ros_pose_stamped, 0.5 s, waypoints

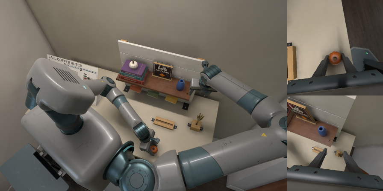R 633 -182 362, 27 15 -95, 50 -86 0, 70. L 329 -116 19, 9 -29 -95, -95 -30 0, 52. Base. Camera 9 -317 1200, 43 36 -83, 62 -79 -2
right_pose: {position: {x: 0.6328, y: -0.1816, z: 0.3624}, orientation: {x: -0.953, y: -0.259, z: -0.150, w: 0.039}}
right_gripper: {position: 0.0703}
left_pose: {position: {x: 0.3293, y: -0.1164, z: 0.0195}, orientation: {x: 0.796, y: -0.586, z: 0.125, w: 0.092}}
left_gripper: {position: 0.0522}
base: {forward: 0.0000, left: 0.0000, turn_left: 0.000}

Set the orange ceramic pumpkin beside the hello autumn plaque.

right_pose: {position: {x: 0.6239, y: -0.2055, z: 0.3223}, orientation: {x: -0.934, y: -0.268, z: -0.215, w: 0.102}}
right_gripper: {position: 0.0403}
left_pose: {position: {x: 0.3319, y: -0.1148, z: 0.0459}, orientation: {x: 0.797, y: -0.584, z: 0.124, w: 0.092}}
left_gripper: {position: 0.0425}
base: {forward: -0.0001, left: -0.0002, turn_left: 0.000}
